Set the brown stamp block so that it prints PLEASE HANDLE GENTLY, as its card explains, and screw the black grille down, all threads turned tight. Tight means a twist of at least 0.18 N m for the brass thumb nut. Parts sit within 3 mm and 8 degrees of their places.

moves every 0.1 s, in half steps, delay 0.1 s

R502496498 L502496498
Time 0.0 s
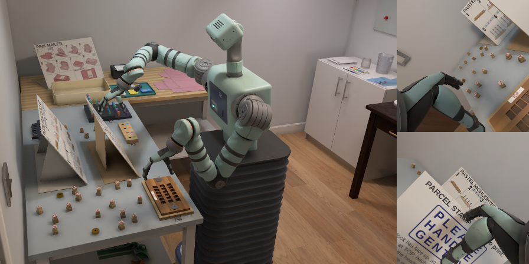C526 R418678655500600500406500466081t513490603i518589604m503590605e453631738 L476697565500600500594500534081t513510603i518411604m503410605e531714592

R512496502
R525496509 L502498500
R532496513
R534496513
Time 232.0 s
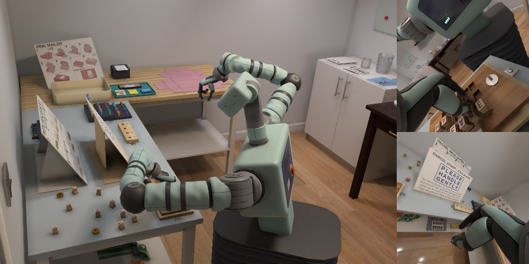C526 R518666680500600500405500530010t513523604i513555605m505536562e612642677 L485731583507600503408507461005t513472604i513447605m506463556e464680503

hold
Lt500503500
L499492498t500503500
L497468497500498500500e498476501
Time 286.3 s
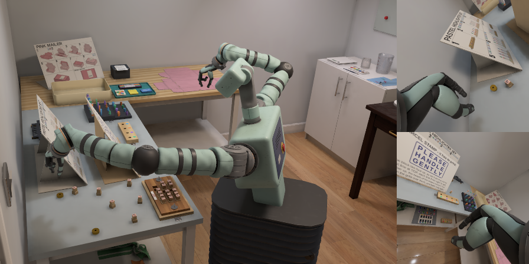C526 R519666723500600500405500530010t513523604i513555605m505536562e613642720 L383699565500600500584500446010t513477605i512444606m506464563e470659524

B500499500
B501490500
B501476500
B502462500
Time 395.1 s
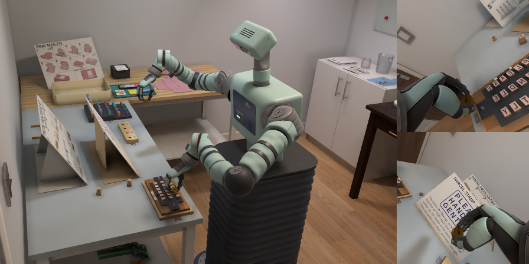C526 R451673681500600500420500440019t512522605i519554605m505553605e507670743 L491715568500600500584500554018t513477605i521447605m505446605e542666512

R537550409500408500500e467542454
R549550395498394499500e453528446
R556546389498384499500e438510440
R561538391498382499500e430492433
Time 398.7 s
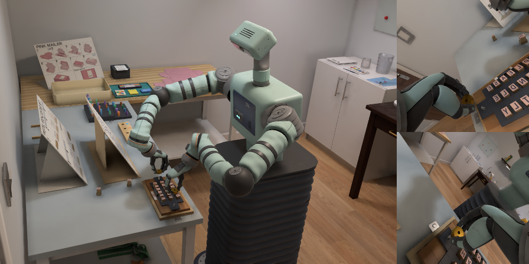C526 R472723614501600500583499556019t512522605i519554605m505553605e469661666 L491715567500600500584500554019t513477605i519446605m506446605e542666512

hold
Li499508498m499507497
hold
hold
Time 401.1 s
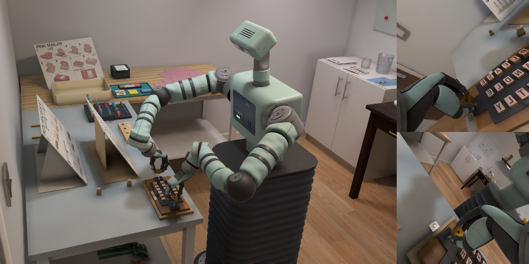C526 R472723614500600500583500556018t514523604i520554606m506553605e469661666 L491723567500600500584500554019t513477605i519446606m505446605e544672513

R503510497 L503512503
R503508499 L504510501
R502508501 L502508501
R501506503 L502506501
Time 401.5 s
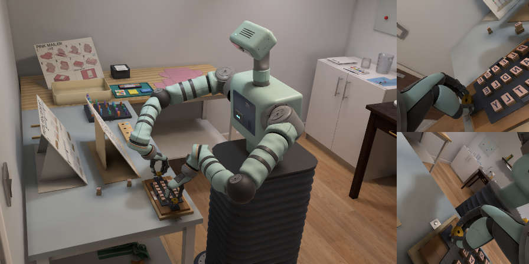C526 R472726613500600500583500556018t514523604i520554606m506553605e470663665 L491726568500600500584500554019t513477605i519446606m505446605e545674514

R501504503 L502504501
R502504501 L502504501
R502504501 L502504501
R502504501 L502502501
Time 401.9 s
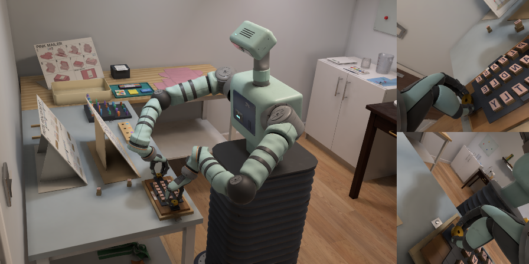C526 R472728613500600500583500556018t514523604i520554606m506553605e470664665 L491728568500600500584500554018t513477604i519446606m505446605e545675514

L501500503
Lt500484495
R502498501499500502500
Rt500516495
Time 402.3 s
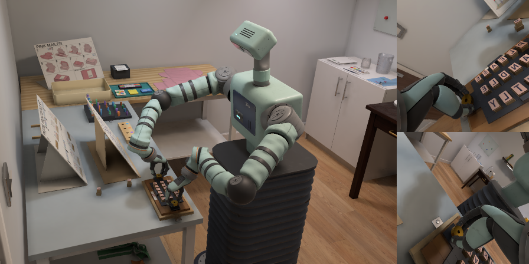C526 R472729613500600500583500556018t514523604i520554606m506553605e470665665 L491729568500600500584500554018t513477604i519446606m505446605e545675514

hold
hold
R499500502 L502502501
R499504502500508500500 L503504499499506502500
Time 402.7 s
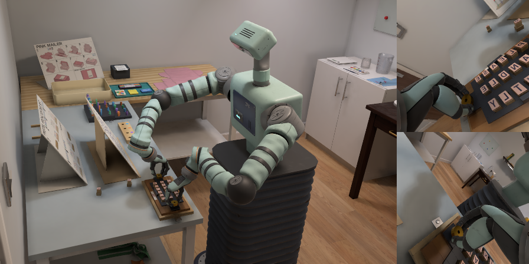C526 R472729613500600500583500556018t513523604i520554606m506553605e470665665 L491729568500600500584500554018t512477604i519446606m505445605e545675514

R500504500500544500500 L502502501500542500500
R500500500500582500500 L502500501500582500500e531446454
R500498500500600500500 L502500501500600500500
R500498500498604499500 L502498501500604500500
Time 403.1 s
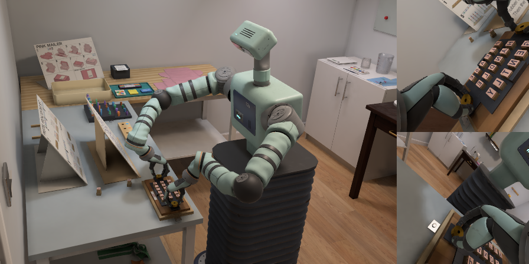C526 R472729613499600501599500517018t513523604i520554606m506554605e470667671 L491730568500600500599500515018t512477604i519446606m505445605e549670509

R499498502498602499500 L504500501501604498500
R501498503498598499500 L504500501503600499500e487416488
R502498501497578501500 L502498501502578501500
R502498501497554501500 L500498500502554501500
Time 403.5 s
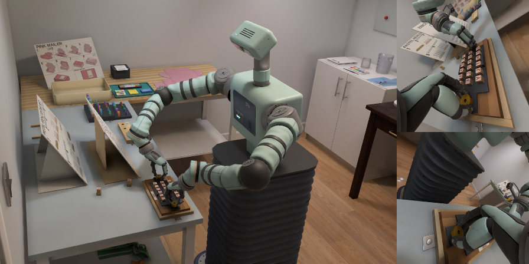C526 R472729613500600500584500446018t513523604i520554606m506553605e471669689 L491730568500600499583500444018t511477604i519446605m505445605e551654503

R502498501500542500500 L502498501503544499500
R500498500500542500500 L500498500501542498500e445428534
R500498500498544499500t503517496 L498500499498542499500t503484495i500508498m500508497e480490513
R501498503498554499500 L498500499497552501500e520562489
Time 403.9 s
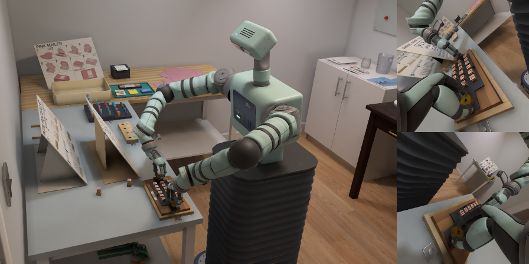C526 R472729613500600500560500420018t513522604i520553605m506553605e473669698 L491730567500600500559500419018t512477604i519446605m505446605e543639507

R502498501500566500500 L502498501500566500500
R502500501502574501500 L504498501503576499500
R503500503502584501500 L504498501501588498500
R503500503500594500500 L501498503500598500500
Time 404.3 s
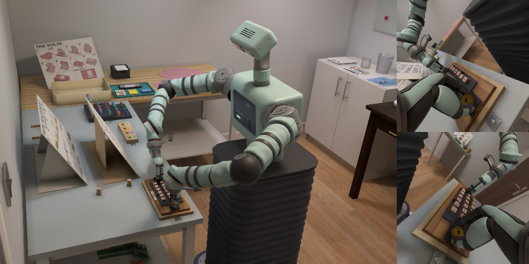C526 R472730613500600501513501401018t513522605i520553605m506553605e474667705 L491730567500600500512500401018t514477604i521447606m505446605e545652506

R504500501497602501500 L501498503500604500500
R504498501499604502500 L504498501500604500500
R502498501499604502500 L504498501498602499500e435506564
R503500499499604502500 L502498501497602501500
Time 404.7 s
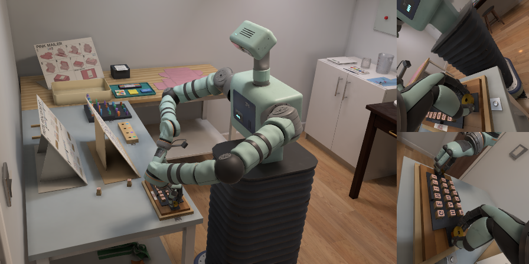C526 R472729613501600501441501420018t513522605i520553605m506553605e479677707 L491730567500600501439501421018t514477604i521447606m506446605e534658516

R503498499501604503500 L502498501497604501500
R503498499501590503500 L502498501498592499500
R503498499501550503500 L500498500498552499500
L502498501497516501500
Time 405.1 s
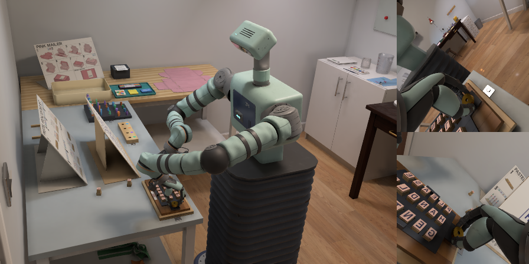C526 R472729614500600499403500476018t512522605i520553605m506553605e487694695 L491730568500600501403500477018t515477604i521446606m506447605e524658528

hold
R503498499t505517495
Rt503512497i499494498m500495498 Lt499489497i499506498m500504499
R503496499t501503500i500499500m500499500 L502496501t500498500i500501500m500501500
R503494499t500499500i500501500m500501500 L502492501t500501500i500499500m500499500
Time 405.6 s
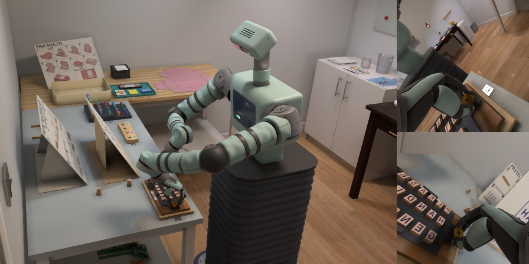C526 R472729613500600499402500479019t512522605i520553605m506553605e488696693 L491730568500600501402500480019t515477604i521446606m506446605e523658529

R503490499t500499500i500502500m500501500 L501488498t500501500i500499500m500499500
R503488499502486501500t500499500i500502500m500502500 L501486498500488500500t499501500i500498500m500498500
R502492501502448501500t500498500i500503500m500502500 L503490499500448500500t500502500i500498500m500498500e517494474
R502496501503414499500t500496500i500506500m500506500 L504496501500414500500t499504500i499494500m500496500e533498455
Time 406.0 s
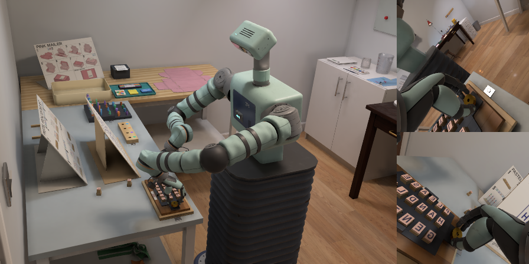C526 R472728613500600500405500469023t512520605i520555606m506556606e487695693 L491728568500600501404500471023t515479605i521443606m506444605e523657529

R504496501501400498500t501498500 L503498499500400500500t499503500i499495500m500496500
R502498501499396497500 L503498499500398500500t498501500i499498499
R502498501501394498500 L503498499500396500500e558496441
R501496503501396498500t500501500 L501498498502396501500t499500500
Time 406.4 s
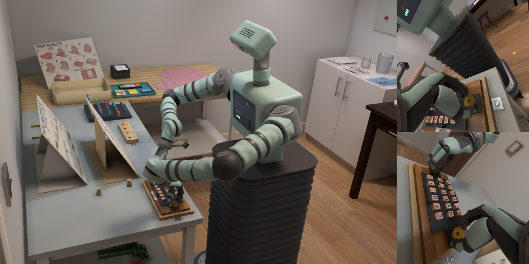C526 R473728613500600501452501412031t512517605i520560606m506561606e480679706 L491728568500600499450499414030t514482605i520439606m506440605e533656517

R499496502499398497500 L503498497502398501500
R497494501499400497500e477458478 L503496499502400501500
R497494501498408499500 L503498499501406503500
R501496498497416497500 L503498499499414502500e503434493
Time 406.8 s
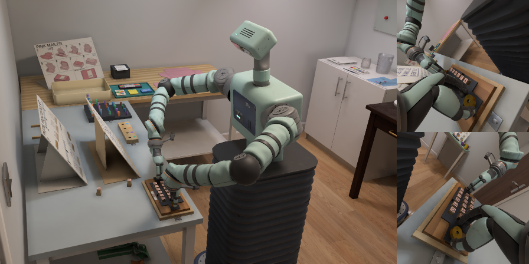C526 R472728614499600502525502403030t512518605i520561606m506561606e474665706 L491728567500600499523499403030t513482605i520440605m506440605e545652507

R503496499499424497500 L504496501502426501500e493442501
R502496501498436499500 L504494506504440501500e517502490
R502496501500442500500 L506496507502444501500e543562479
R503496499503442499500 L504498500500440500500e545580484
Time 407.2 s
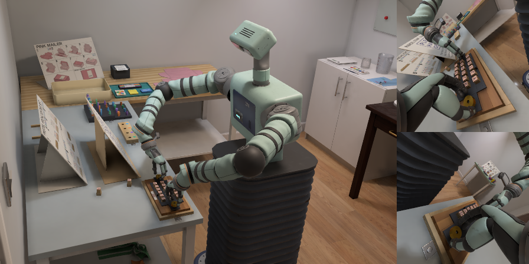C526 R472728614499600499571500430030t512518605i520561606m506561606e472666697 L491728568501600500569499428030t513482605i520440605m506440605e547644505

R503496499503426499500 L501498496499424502500
R502498501502408501500 L500498500499406502500
R502498501500400500500 L498496499499398502500
R502498501502398501500 L500496500499396504500
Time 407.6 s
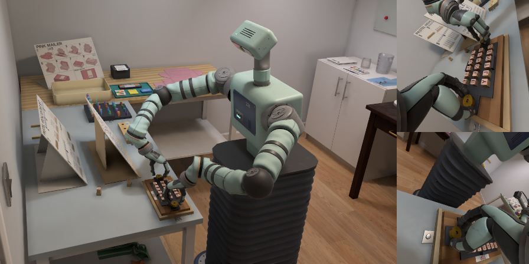C526 R472728613500600500599500483030t512518605i520561606m506561606e470667684 L491728567501600501598499481030t513482605i520440605m506440605e555661503

R502498501502398501500 L501498503497396501500e460570551
R502496501501404503500 L503498503497404501500
R502496501501440503500 L501496503497442501500
L501496503496480500500
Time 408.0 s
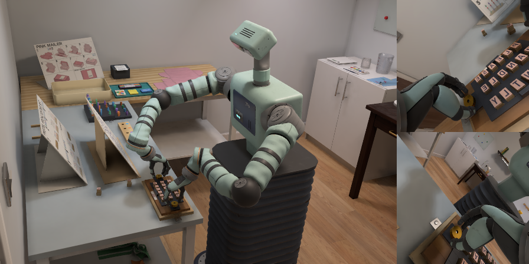C526 R472728613500600499585500552030t512518605i520561606m506561606e470665667 L491728567499600502586500550030t513482605i520440605m506440605e548676512

hold
L503498503498500499500
hold
Rt500505500i500496500m500496500 L502498501t500497500i500502500m500503500
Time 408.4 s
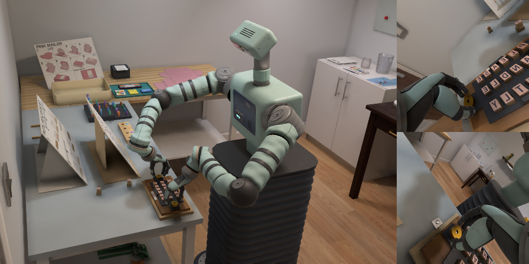C526 R472728613500600500583500555030t512518605i520561606m506561606e470664665 L491728568499600500584500554030t513482605i520440605m506440605e547678515

R502502501t500507500i500494500m500494500 L502504501t500495500i500504500m500505500
R501508503t500507500i500494500m500494500 L502508501t500495500i500504500m500505500
R501506503t500506500i500499500m500494500 L502506501t499495500i500504500m500505500
Rt501505499i499497499m499497499 Lt499500500i500505500m499500500
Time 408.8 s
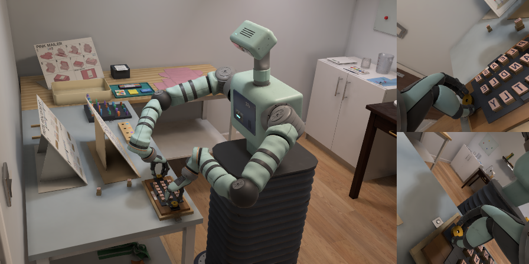C526 R472729613500600500583500555021t512523605i521557606m506556606e471665665 L491729567500600500584501554022t513478605i520443605m506444606e547679515

R500502500t502511496i499494498m499495497
R500502500500506500500t502517494i499491497m499493496 L502500501501508498500t500495499i500501500m500504499
R501500503500542500500t502517494i499490497m500492496 L502500501501542498500t501488497i499503499m500507498e514470471
R501500503500582500500 L502500501500580500500t501482495i499506498m500509497
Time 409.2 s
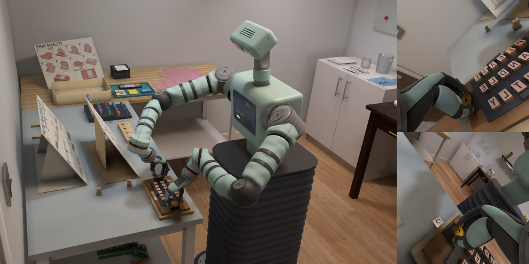C526 R472729613500600500587500550018t512525604i521556605m505555605e471665665 L491730567500600500588500548021t513478605i520444606m505445606e548678514

R501500503500600500500m500493498 L503498503500600500500i499508498
R501498503500604500500t504516495e499508582 L503496503500604500500t500483495e528426457
R501498503498604499500 L503498503502606501500i499508498m500508497
R501500503498600499500 L504498501503602499500
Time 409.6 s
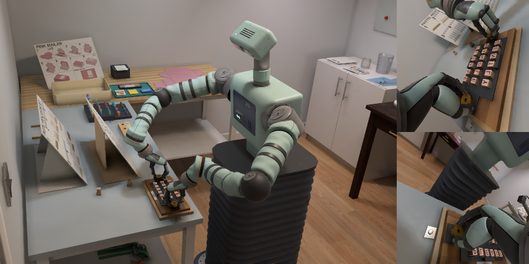C526 R472730613499600501598501479018t512525604i521556605m505554605e470667679 L491730567501600499597499477018t513476604i520445605m505445605e554665505

R503498503498582499500 L502496501503580499500t502484495
R504498501498562499500 L499496502504558501500e461430510
R504498501498552499500 L501496503503550499500
R502498501498550499500 L500496500500548500500
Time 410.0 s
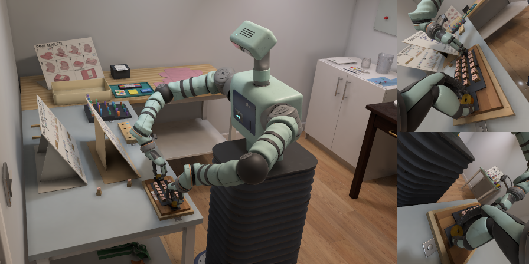C526 R472730613500600501571501430018t512524604i521555605m505553605e472668694 L492730568500600500569500428018t513477605i521446605m505446605e550649503

R502500501498558499500 L498498499497556501500e483502510
R504498501500566500500 L500498500498566499500
R504500500502574501500 L504496501503576499500
R504500500500586500500 L503496503503588499500
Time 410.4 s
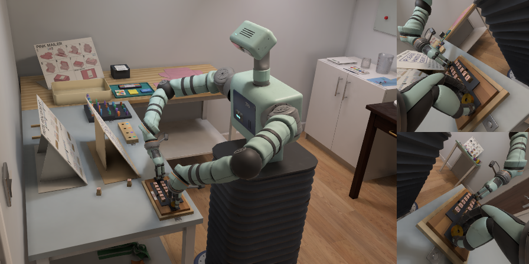C526 R472730614500600501532501405018t512524604i521555605m505554605e473667703 L491730567500600499531499405018t515477604i521446605m505446605e545647506

R504500501498596499500m500496499 L503496503500596500500
R504500500497600501500 L501496503500602500500t498483495
R503498499499602502500 L501496503500604500500e435512560
R501498498499604502500 L501496503498602499500
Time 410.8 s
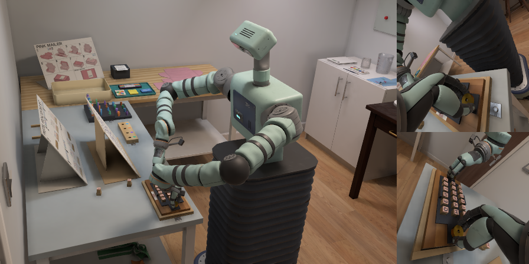C526 R472730614501600501462501408018t511524604i521555605m505554605e477671708 L491730567500600501459500409018t515477605i521446605m505447605e538656512

R501500496499606504500 L501496503498604499500
R503500497499604504500 L502496501498604499500
R503498497499596502500t506518495i498492498m500495498 L502496501497596501500e455496557
R501498496501560503500 L502496501497560501500
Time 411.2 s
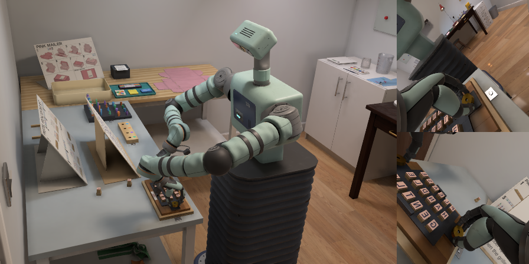C526 R472730614501600500408501461018t510524604i521554605m505554605e483688699 L491730568500600501407501463018t515477605i521446605m505447605e526657526

R501498496501522503500
hold
hold
R501496498t506514497i499495499m500497499 L500494500t498487496i498506498m500505498
R501494498t502505499i499498500m500499500 L500492500t499496499i499502499m500502499
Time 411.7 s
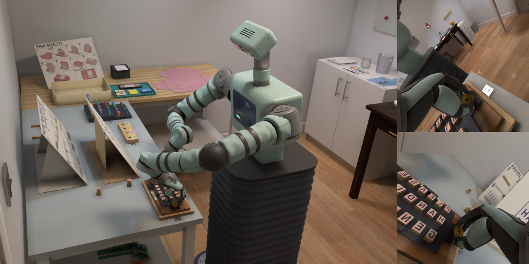C526 R472730614500600500402500478018t510523605i520554605m505554605e487694693 L491730568500600501402500480018t515477605i521445606m505446605e523656530

R501490498t500499500i500501500m500501500 L502488501t500501500i501500500m500499500
R501488498500494500500t500499500m500501500 L502486501499494502500t500502500i500499500
R503490499500458500500t500499500i500502500m500502500 L502490501499458502500t500502500i500498500m500498500
R503494499500418500500t500498500i500503500m500503500 L503494499498420499500t500502500i500498500m500498500
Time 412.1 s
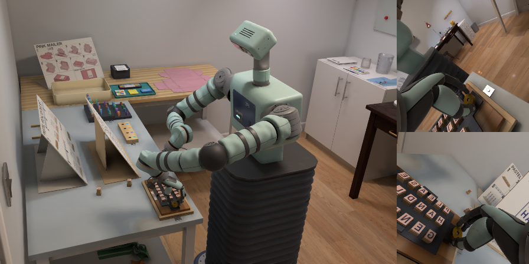C526 R472728613500600500403500477022t510521605i520555605m505555605e486694693 L491728568500600500402500478021t515478605i521443606m505445605e523655529

R502496501500400500500t501496500i500505500m500505500 L503498499500402500500t500504500i500495500m500495500e543500446
R501496503500396500500t502497500i500503500 L503498499500396500500t499503500i499497500
R501496503501396498500i500502500 L503498497500396500500t498502500
R502496501499396497500 L503498497502398501500e560492442
